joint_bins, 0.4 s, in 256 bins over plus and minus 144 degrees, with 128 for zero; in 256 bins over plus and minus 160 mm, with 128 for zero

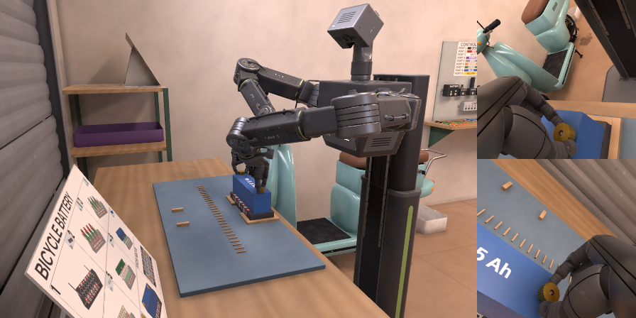R joints 115 31 -125 132 54 -72 117, 438 -89 114, 0 0 -100, 99 -10 0, 11, tips 11 23 105, 13 56 105, 6 38 53, -8 35 48, -18 35 43. L joints 97 37 -107 95 133 -72 -89, 437 91 114, 0 0 -100, 70 71 0, 11, tips 14 -24 104, 12 -56 106, 6 -38 53, -8 -35 48, -18 -35 43. Torso joints 716. Base. Camera 791 997 461, -29 -92 -26, -95 30 -1

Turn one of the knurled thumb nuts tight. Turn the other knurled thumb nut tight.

129 140 125 125 134 158 77 62 130 123 128 128 131 128 128 128 132 127 127 131 128 128 130 137 136 117 144 113 157 173 59 127 132 128 128 124 127 128 128 132 128 129 130 129 130 131 128 128 128 128
